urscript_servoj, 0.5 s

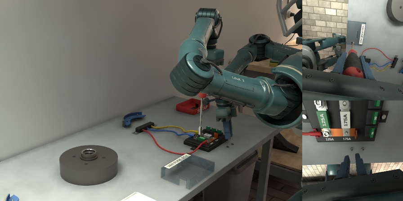R joints 100 14 -111 109 -75 72 75, 318 -13 53, -20 -5 -98, 24 -97 0, 16. L joints 129 64 -89 126 -54 108 151, 291 244 311, 0 0 -100, 99 -12 0, 34. Torso joints 343. Base. Camera -339 1278 652, 60 -74 -31, -77 -64 2
servoj([1.7397, 0.2380, -1.9403, 1.8971, -1.3020, 1.2560, 1.3070]) # right
rq_move(218) # right
servoj([2.2544, 1.1128, -1.5590, 2.1923, -0.9395, 1.8851, 2.6301]) # left
rq_move(177) # left
set_torso([0.343])
set_base([0.000, 0.000, 0.0000])

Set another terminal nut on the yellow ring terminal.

servoj([1.7168, 0.2391, -1.9547, 1.8921, -1.3206, 1.2412, 1.2952]) # right
servoj([2.2552, 1.1118, -1.5587, 2.1916, -0.9390, 1.8858, 2.6305]) # left
rq_move(255) # left
set_base([0.000, 0.000, -0.0002])
